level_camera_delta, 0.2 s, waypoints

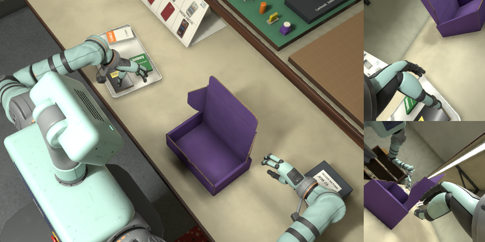R 247 1188 573, -48 70 54, -46 -72 52, 22, tips 13 22 104, 18 57 106, 4 56 106. L -168 1236 917, 1 100 -1, -96 1 -26, 74, tips 13 4 105, 18 -82 105, 4 -83 105. Base. Camera 1312, 0 85 52, 100 0 0

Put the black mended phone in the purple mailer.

R501500500500501500501t500502500i500501500m500500500 L440521579501476501499t500499500i500500500 B500500500
